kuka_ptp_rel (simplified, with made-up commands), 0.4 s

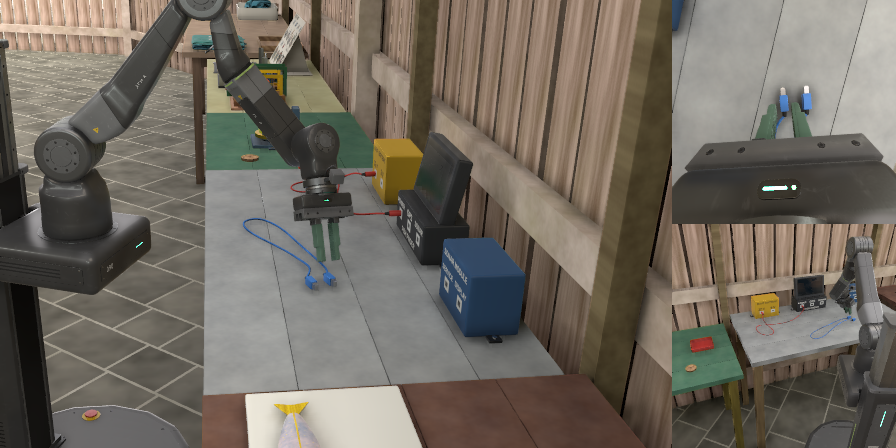R joints -14 48 92 -43 38 95, 622 -10 54, 24 -38 -90, -74 -66 8, 21. Torso joints 494. Base. Camera 971 -1398 679, -22 91 -36, 97 25 3

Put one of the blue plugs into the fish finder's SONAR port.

PTP_REL {A1 -2.35, A2 7.24, A3 -10.38, A4 2.34, A5 16.91, A6 -7.67}
